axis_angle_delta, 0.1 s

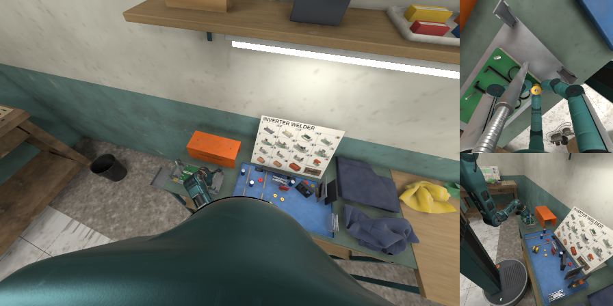R 373 192 39, 3 -7 -100, -99 -11 -2, 20, tips 0 -18 152, 16 9 153, -16 9 152. Base. Camera 98 14 852, 53 10 -84, 19 -98 0

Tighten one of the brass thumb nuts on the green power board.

position: 0.0 0.0 0.0; rotation: 0.65 -0.70 0.30 0.1; gripper: 0.1; thumb: 0.0 0.4 0.0; index: -0.5 -0.3 0.0; middle: 0.4 -0.2 0.0
base: 0.0 0.0 0.0
